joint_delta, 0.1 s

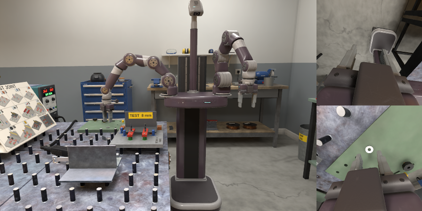R joints 88 39 30 76 1 34 -59, 74 -632 78, 1 -1 -100, -50 -87 0, 41. L joints 15 -15 47 106 0 43 -17, 328 261 231, -1 0 -100, -3 -100 0, 65. Torso joints 687. Base. Camera 1570 -211 481, -98 -3 -19, -3 100 -2

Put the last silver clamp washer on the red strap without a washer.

R499503500497498499502500 L499500500500499500501500 B500500500
